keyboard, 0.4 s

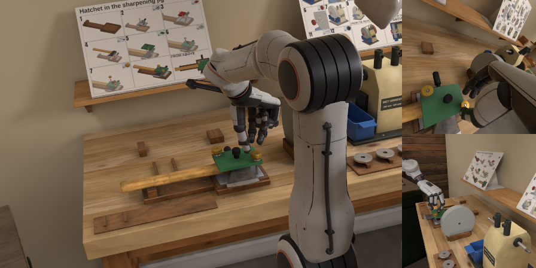R 75 612 1149, 0 100 -1, 55 0 84, 32, tips 19 39 176, 35 91 178, 9 94 178, -14 60 83, -31 58 74. Base. Camera 743, -5 45 89, 99 10 0

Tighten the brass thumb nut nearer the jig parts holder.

> a25 r3 w11 q16 z4 ring 0 -3 6 little 1 -3 4
